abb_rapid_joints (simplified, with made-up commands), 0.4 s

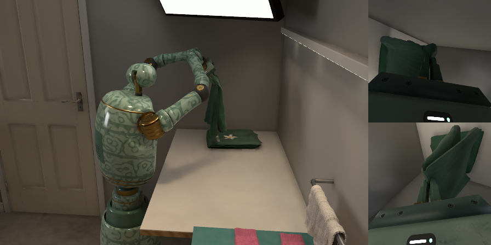R joints 121 -6 -65 65 106 -133 40, 590 51 1247, 67 -3 -74, -69 32 -65, 6. L joints 145 31 -115 74 117 -81 -45, 681 241 1246, 70 6 -72, 69 -34 64, 5. Torso joints 262. Base. Camera -412 -1730 1708, 38 86 -33, 91 -41 -1
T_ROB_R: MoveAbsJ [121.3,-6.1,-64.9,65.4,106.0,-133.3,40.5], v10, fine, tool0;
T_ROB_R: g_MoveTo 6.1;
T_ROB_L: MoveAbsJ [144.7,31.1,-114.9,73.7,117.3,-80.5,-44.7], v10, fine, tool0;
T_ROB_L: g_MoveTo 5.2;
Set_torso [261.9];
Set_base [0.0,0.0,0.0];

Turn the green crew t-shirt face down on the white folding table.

T_ROB_R: MoveAbsJ [121.3,-5.9,-64.9,65.5,106.0,-133.3,40.5], v150, fine, tool0;
T_ROB_R: g_MoveTo 4.4;
T_ROB_L: MoveAbsJ [144.6,31.0,-114.9,73.6,117.3,-80.6,-44.7], v150, fine, tool0;
T_ROB_L: g_MoveTo 0.0;
Set_base [0.5,-3.8,-3.8];
